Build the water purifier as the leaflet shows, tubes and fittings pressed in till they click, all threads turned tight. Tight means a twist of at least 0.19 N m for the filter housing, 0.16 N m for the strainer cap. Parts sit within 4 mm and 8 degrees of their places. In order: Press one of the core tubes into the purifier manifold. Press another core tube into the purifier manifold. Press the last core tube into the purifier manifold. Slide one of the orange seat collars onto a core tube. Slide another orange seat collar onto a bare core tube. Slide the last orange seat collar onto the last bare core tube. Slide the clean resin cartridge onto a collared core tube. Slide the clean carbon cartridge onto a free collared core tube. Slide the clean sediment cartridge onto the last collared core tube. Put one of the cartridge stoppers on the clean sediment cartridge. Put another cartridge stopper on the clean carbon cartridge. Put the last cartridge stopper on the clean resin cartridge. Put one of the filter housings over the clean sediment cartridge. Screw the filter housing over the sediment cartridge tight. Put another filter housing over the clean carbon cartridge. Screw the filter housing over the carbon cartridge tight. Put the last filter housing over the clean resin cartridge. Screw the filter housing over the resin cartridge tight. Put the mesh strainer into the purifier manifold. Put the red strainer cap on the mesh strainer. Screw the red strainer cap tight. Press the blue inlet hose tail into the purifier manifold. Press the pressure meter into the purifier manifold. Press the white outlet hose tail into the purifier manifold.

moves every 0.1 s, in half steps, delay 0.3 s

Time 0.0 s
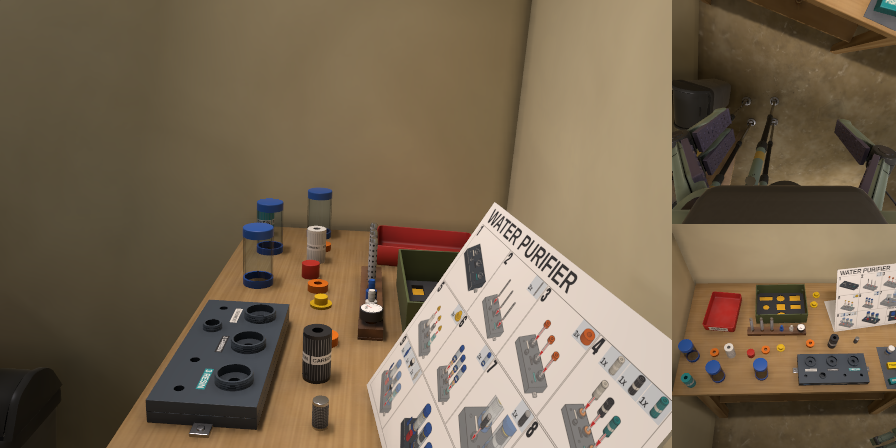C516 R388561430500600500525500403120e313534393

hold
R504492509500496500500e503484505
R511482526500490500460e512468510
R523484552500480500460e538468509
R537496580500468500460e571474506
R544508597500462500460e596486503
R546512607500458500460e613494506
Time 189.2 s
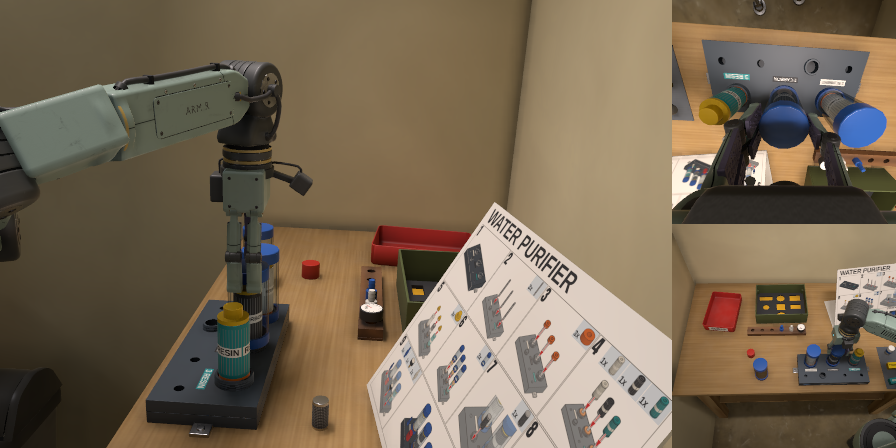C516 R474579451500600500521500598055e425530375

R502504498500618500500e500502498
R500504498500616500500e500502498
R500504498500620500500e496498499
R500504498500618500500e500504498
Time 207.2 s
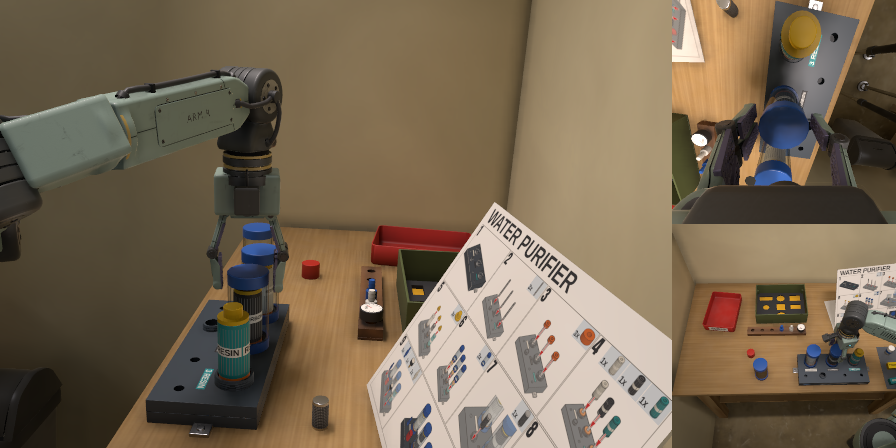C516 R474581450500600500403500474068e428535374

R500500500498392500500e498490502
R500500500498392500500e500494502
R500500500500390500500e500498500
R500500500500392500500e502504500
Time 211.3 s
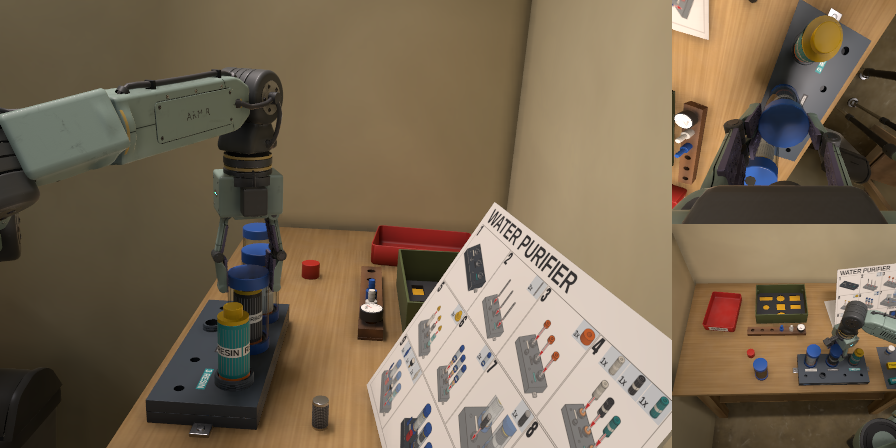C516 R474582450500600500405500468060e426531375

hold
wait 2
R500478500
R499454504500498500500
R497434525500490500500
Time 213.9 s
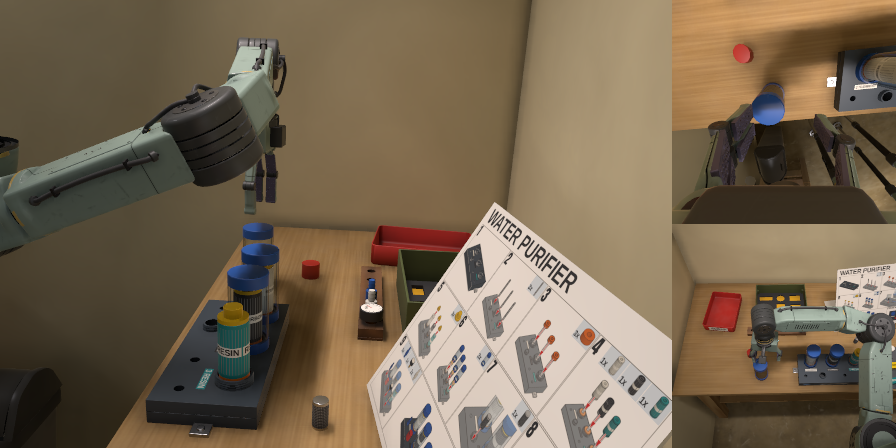C516 R468574523500600500486500401077e467531435

R500510502500500500500e500498500
R500506500
hold
hold
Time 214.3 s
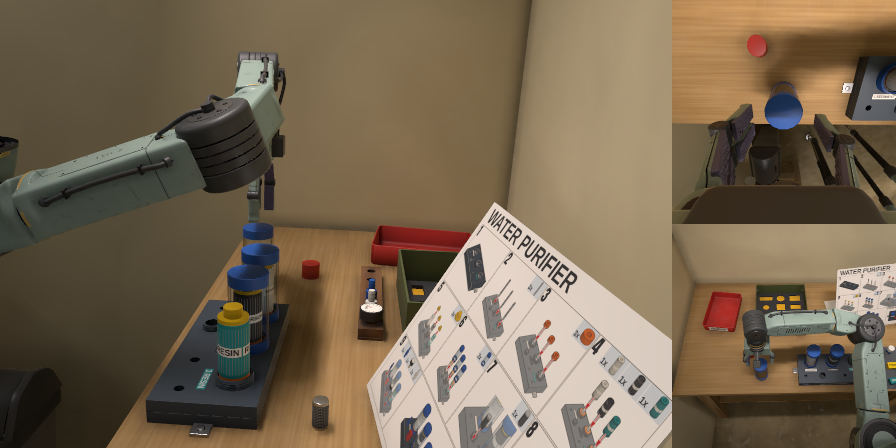C516 R468579528500600500494500400077e468534439

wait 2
R500514500
R498530500
R500540500
R500538500
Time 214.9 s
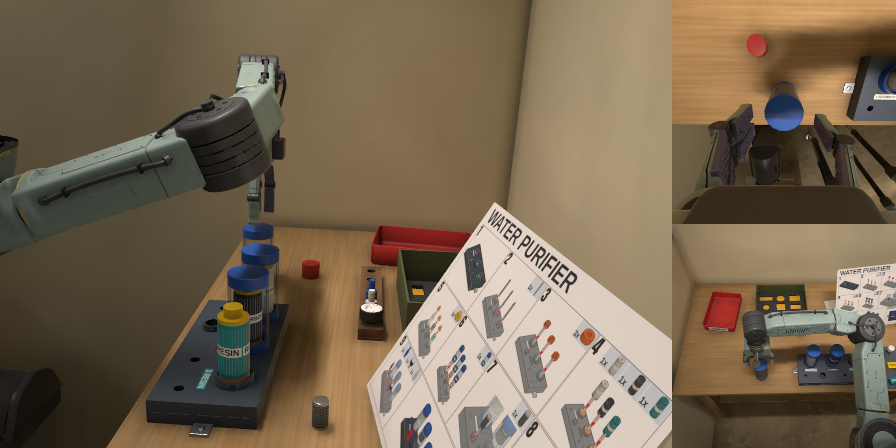C516 R468580528500600500494500400077e468535439

R500530498
R500520500
R500512500
hold
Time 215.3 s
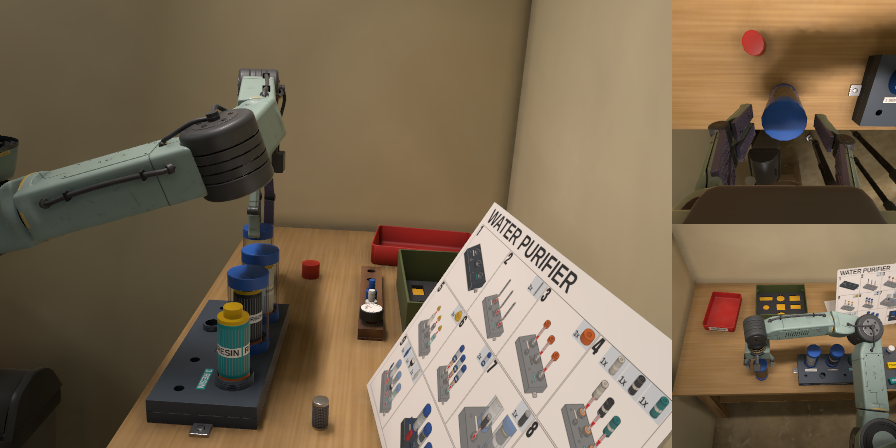C516 R468588528500600500494500400077e470539439

hold
R500498500500500500460
R500498500500500500460
R500500500500500500460
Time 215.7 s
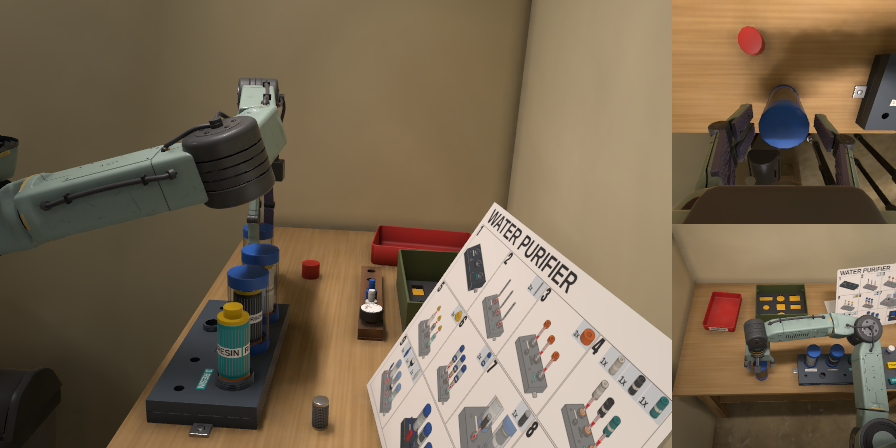C516 R468590528500600500494500400077e470539439

R500500500500500500460
R500500500500500500460
R500500500500500500460
R500500500500500500490
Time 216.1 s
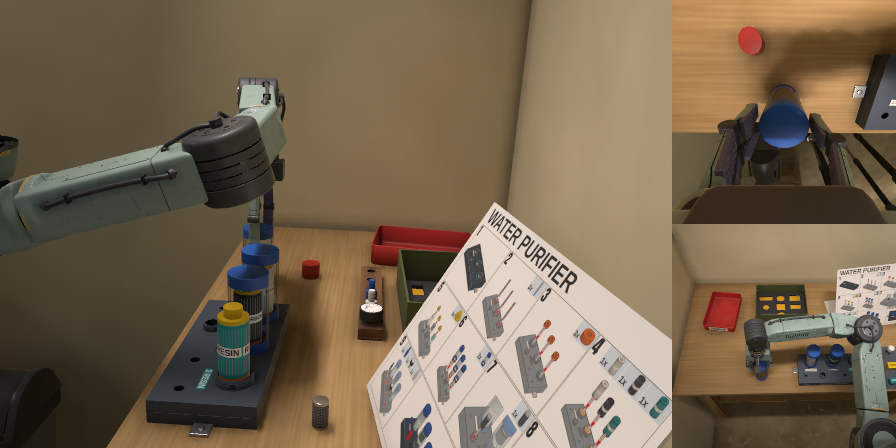C516 R468590528500600500494500400056e470539439

R500500500500500500490
R500500500500500500490
hold
hold
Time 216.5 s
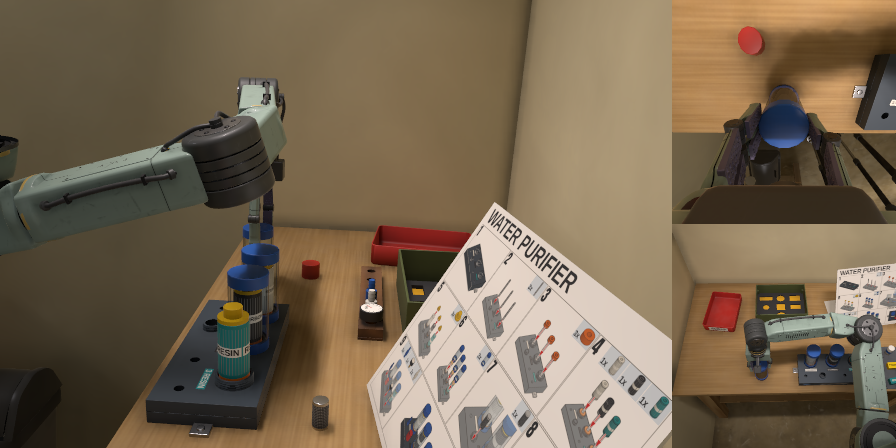C516 R468590528500600500494500400056e470539439

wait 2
R500478500e496486499
R500450500e491470504
R500418498500498500500e487460505
R501398496500494500500e485456505
R502386487500486500500e482454502
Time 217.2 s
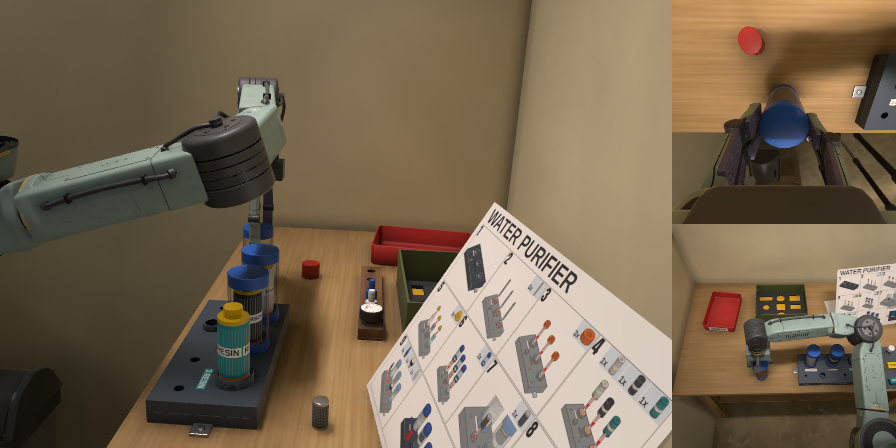C516 R468587528500600500494500400055e469537439

R501390473500474500500e482460493
R503398454500454500500
R504412438500438500500
R505434425498426500500e496502458
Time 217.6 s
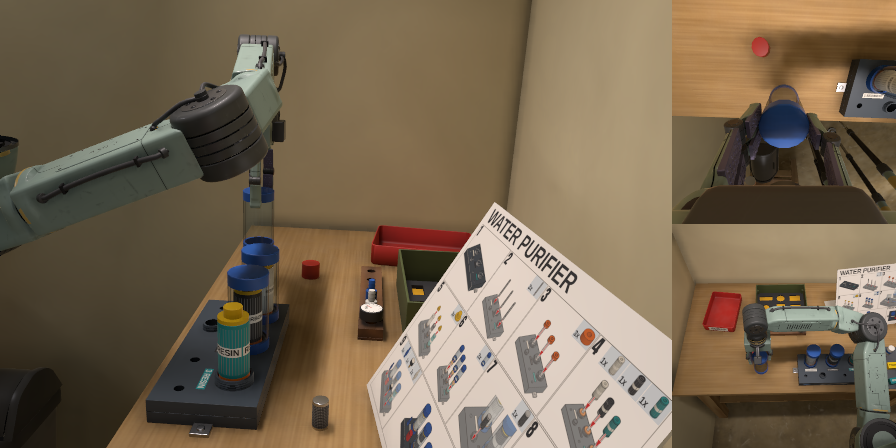C516 R468569527500600500499500400055e467530439

R504454422498420500500e486494444
R504472420498418500500e480492433
R504484418498418498500e475492428
R504492420500420498500e473492426
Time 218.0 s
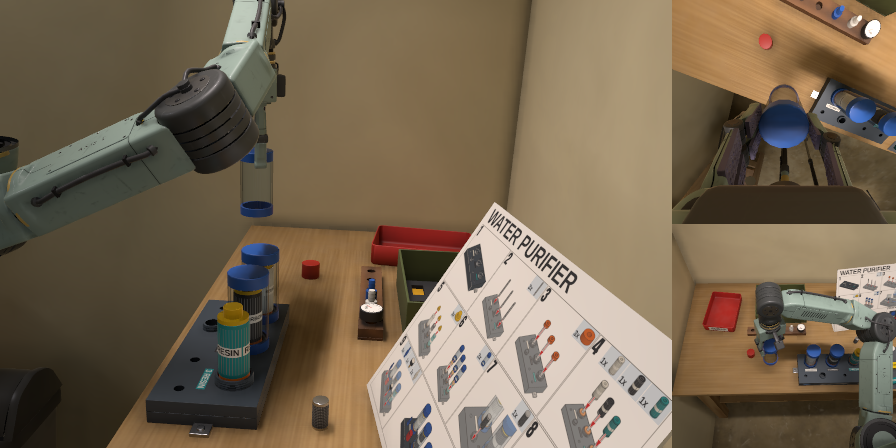C516 R469549513500600501545501411055e464526430

R504498420500418500500e466492423
R504502418498416500500e469502427
R506502419498418500500e470508433
R506502419498418500500e457496429
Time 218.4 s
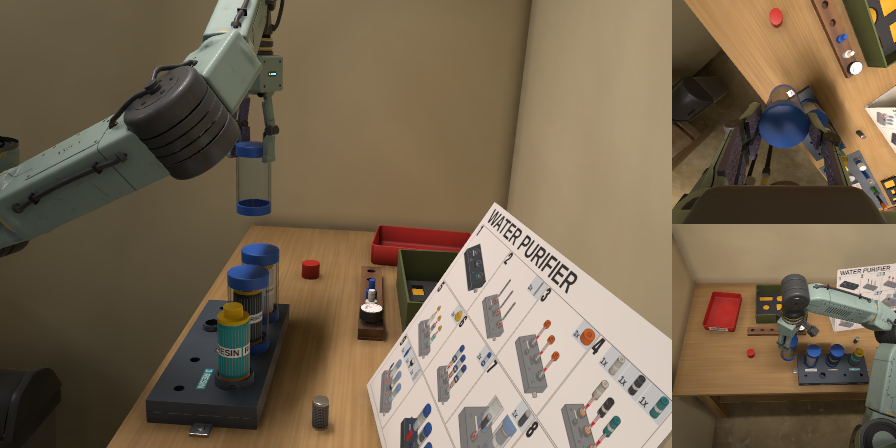C516 R469546497501600501587500450055e458525414

R504504418498416500500e449492429
R504502418500416500500e450500433
R504502420500418500500e453506438
R504502422498420500500e450502443
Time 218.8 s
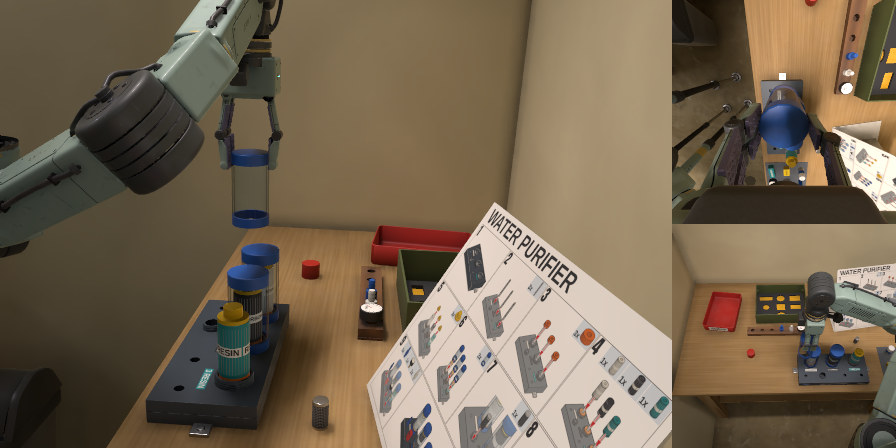C516 R470546482500600500600500499055e452526403

R504502420498416500500e442496444
R504502420500418500500e440498447
R504504420500418500500e439496451
R504504420498418500500e440500455
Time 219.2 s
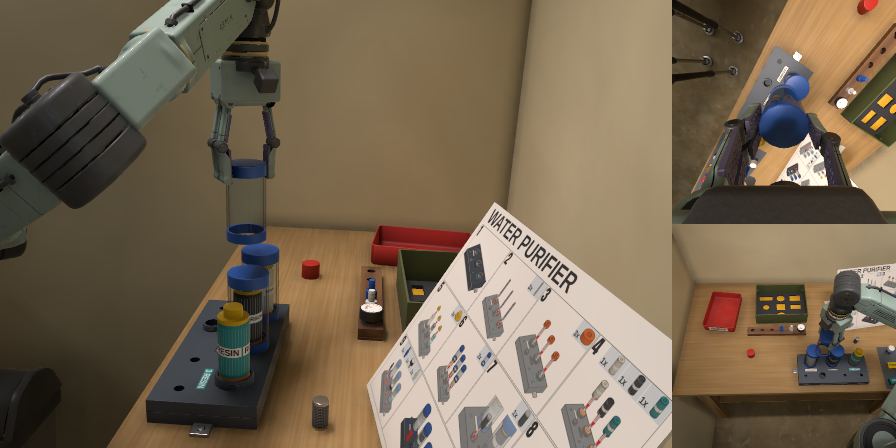C516 R471547465500600500584500555055e442526389

R502502420498418500500e443502461
R503504422500418500500e439500463
R504506422500420500500e440500467
R504508430500430498500e454506475
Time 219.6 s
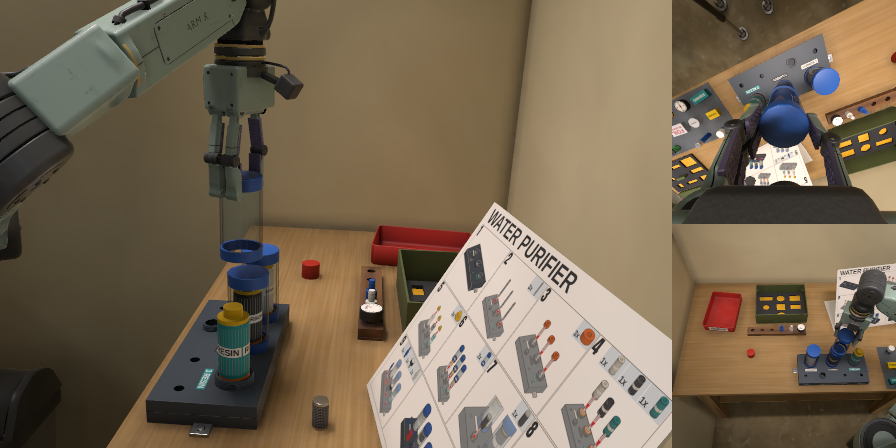C516 R472548449500600500539500592055e429526379

R503510444498442498500e475520479
R503512463498460500500e480514484
R501512475498474500500e478498492
R501512485500484500500e481494496
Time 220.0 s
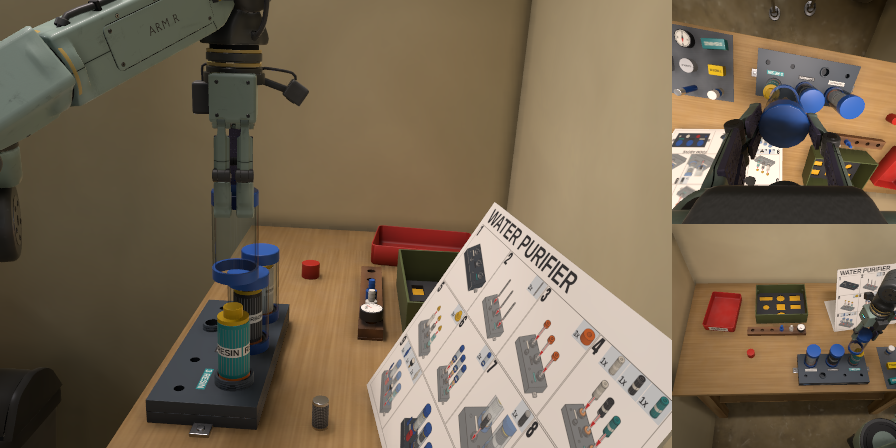C516 R472549433500600501485499599055e418527372

R499508494
R500506500
hold
hold
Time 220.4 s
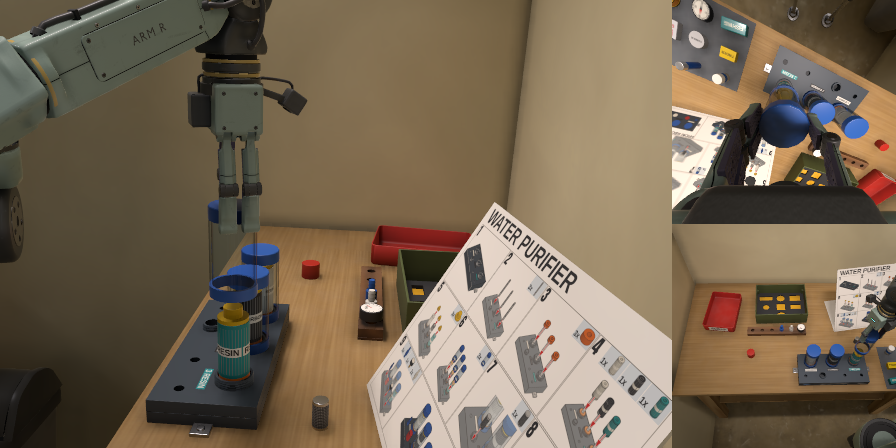C516 R473552427500600500464500593055e414529370

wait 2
R500510500
R500522500
R500530500
R500534500
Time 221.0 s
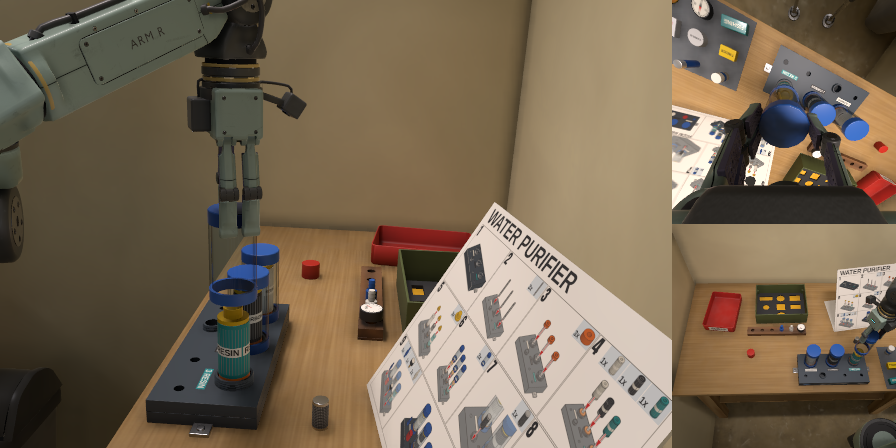C516 R473552427500600500463500593055e414529369

R500548500e496522489
R500566500e493530485
R500570500e493534485
R500564500e495534487
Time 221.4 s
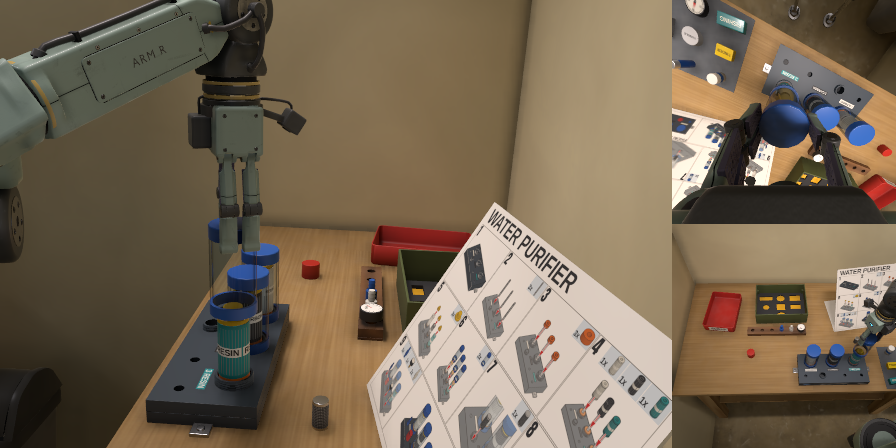C516 R473559427500600500463500593055e414534368

R500546500e496524491
R498532500e499518494
R500518500e499510496
R500510500e500506498
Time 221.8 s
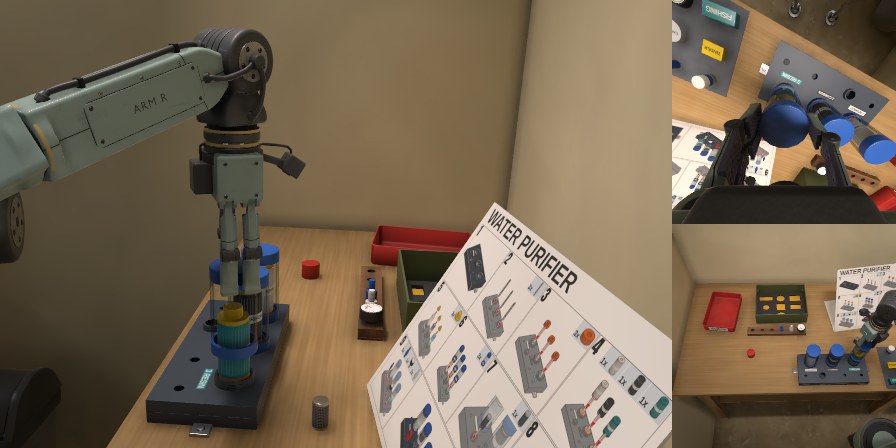C516 R473571427500600500464500593055e413539365

R500506500e500502500
hold
hold
hold
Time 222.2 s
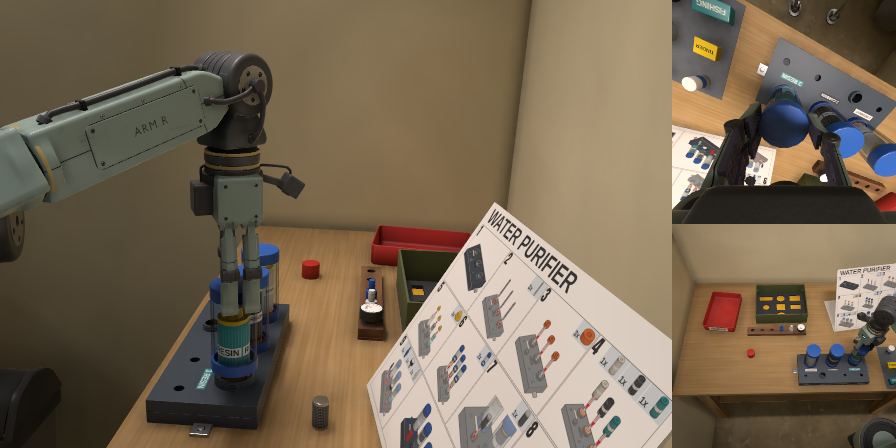C516 R473577427500600500463500593055e412542364

hold
R500506500
R500512500
R500514500
R500512500
R498508500
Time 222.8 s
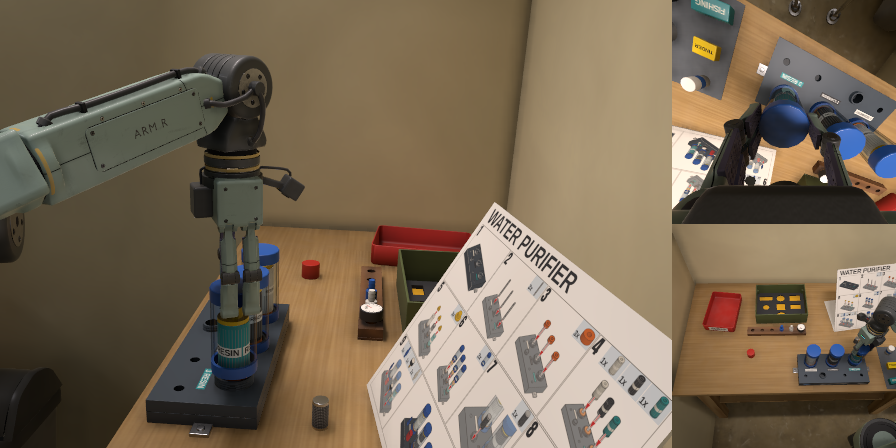C516 R473578427500600500463500593055e412542364

hold
hold
R500504500500526500500e492486502
R500504500500556500500
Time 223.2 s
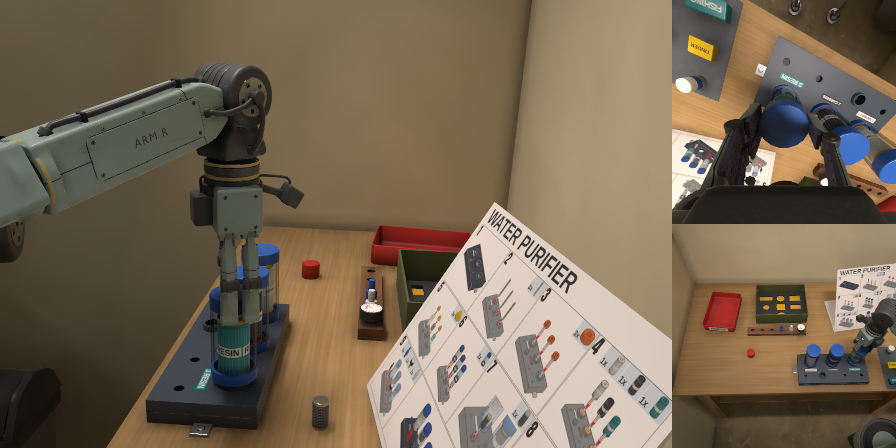C516 R473579427500600500463500593055e412543364

R500504500500588500500e478460504
R500504500500604500500e475452507
R500504500500612500500e474446511
R500504500500618500500
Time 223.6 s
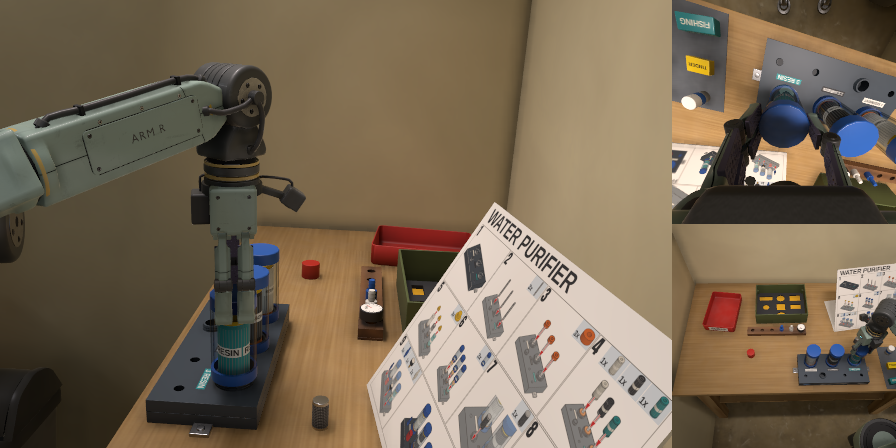C516 R473579427500600500488500599055e411541364

R500504500500618500500e489476506
R500504500500614500500e498498500
R500504500500614500500e498498500
R500504500500618500500e500502500
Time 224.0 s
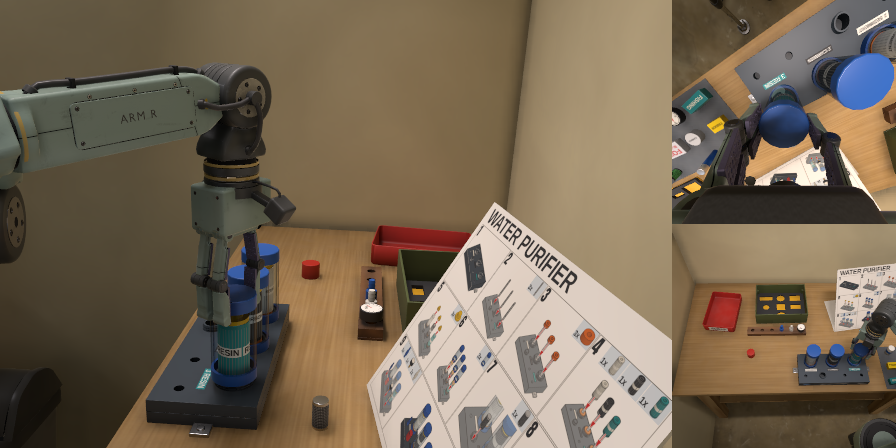C516 R473579427500600500563500577055e406531366

R500504500500616500500e500500500
R500504500500616500500e502502500
R500504500500616500500e500502498
R500504500500616500500e498498500
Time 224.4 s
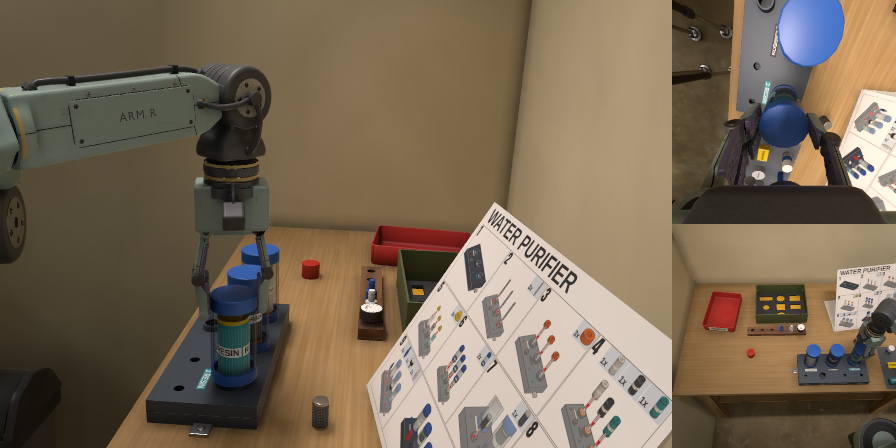C516 R473580427500600500600500496055e406530367

R500504500500616500500e500504498
R502504500500614500500e505510497
R502504500500618500500e502506498
R502504500500618500500e502506498
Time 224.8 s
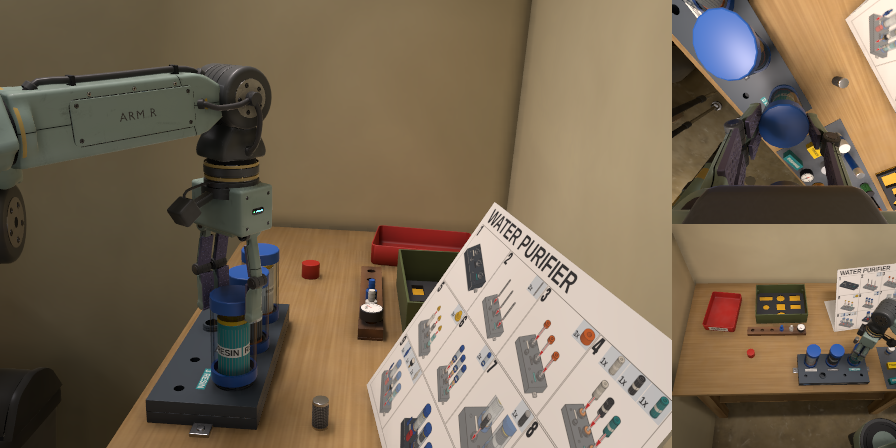C516 R472580427500600500574500432055e406529367

R502502500500618500500e498500498
R502502500500616500500e500502498
R502502500500618500500e500502498
R502502500500616500500e498500498
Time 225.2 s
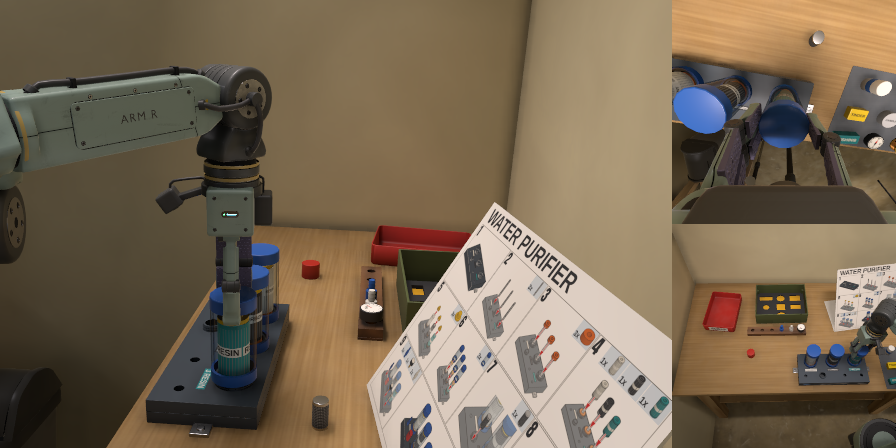C516 R472580427500600500491500400055e406530367

R502502500500618500500e500504498
R502502500500618500500e498500498
R502502500500616500500e500502498
R502502500500612500500
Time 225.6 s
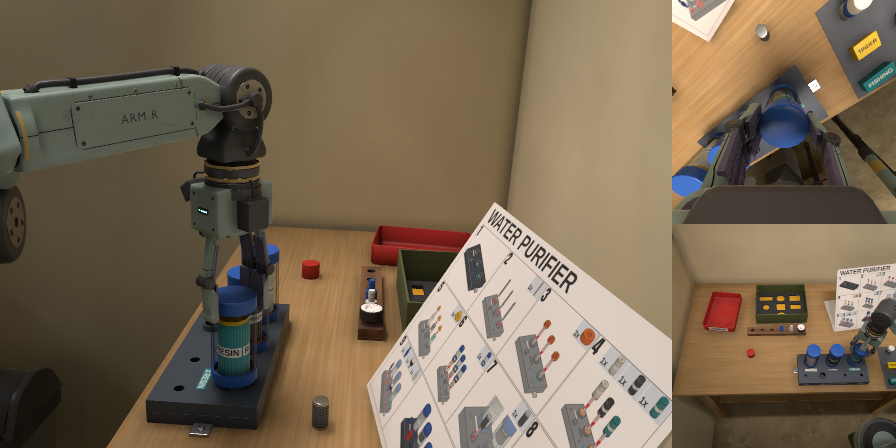C516 R472580427500600500420500440055e406530367

R502502500500598500500e498500498
R500502498500578500500
R500502498500544500500
R500502500500518500500
